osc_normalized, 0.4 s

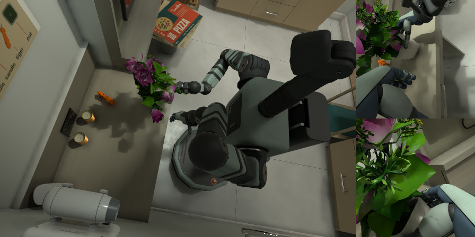R 467 -139 96, 67 71 -21, 73 -68 0, 79, tips 12 -7 104, 18 86 105, 2 84 105, -12 84 102. L 308 32 162, -8 29 -95, -76 60 25, 81, tips 13 10 103, 18 -89 104, 3 -89 105, -11 -90 102. Base. Camera 400 328 1007, -7 -36 -93, -97 -17 14

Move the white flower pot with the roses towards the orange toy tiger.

[0.053, -0.014, 0.011, 0.017, -0.018, -0.055, -0.60, 0.000, 0.000, 0.000, 0.000, 0.000, 0.000, 0.000, 0.000, 0.000, 0.000, 0.000, 0.000, 0.000, 0.000, 0.000, 0.000, 0.000, 0.000, -1.00, 0.000, 0.000, 0.000, 0.000, 0.000, 0.000, 0.000, 0.000, 0.000, 0.000, 0.000, 0.000, 0.000, 0.000, 0.000]
